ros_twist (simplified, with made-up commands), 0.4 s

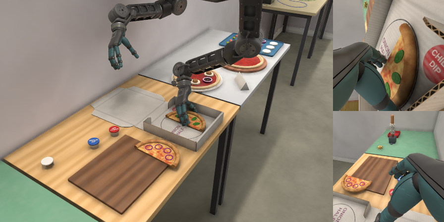R 282 -123 276, -20 54 -82, 93 36 2, 96, tips 15 -12 123, 21 106 124, 4 106 125, -13 107 122. L 95 78 15, -20 55 -81, -93 -38 -3, 96, tips 15 13 122, 21 -106 124, 4 -107 125, -12 -105 121. Base. Camera 870 926 811, -50 -66 -55, -80 60 0

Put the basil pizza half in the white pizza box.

right_twist: {linear: {x: 0.000, y: 0.000, z: 0.000}, angular: {x: 0.00, y: 0.00, z: 0.00}}
right_gripper: {position: 0.096}
right_thumb: {thumb_x: 0.000, thumb_y: 0.000, thumb_z: 0.000}
right_index: {index_x: 0.000, index_y: 0.000, index_z: 0.000}
right_middle: {middle_x: 0.000, middle_y: 0.000, middle_z: 0.000}
right_ring: {ring_x: 0.000, ring_y: 0.000, ring_z: 0.000}
left_twist: {linear: {x: 0.003, y: 0.000, z: 0.046}, angular: {x: 0.00, y: 0.00, z: 0.00}}
left_gripper: {position: 0.096}
left_thumb: {thumb_x: 0.000, thumb_y: 0.010, thumb_z: 0.001}
left_index: {index_x: 0.001, index_y: -0.012, index_z: -0.003}
left_middle: {middle_x: 0.000, middle_y: -0.005, middle_z: -0.001}
left_ring: {ring_x: 0.000, ring_y: -0.015, ring_z: -0.002}
cmd_vel: {linear: {x: 0.000, y: 0.000}, angular: {z: 0.000}}
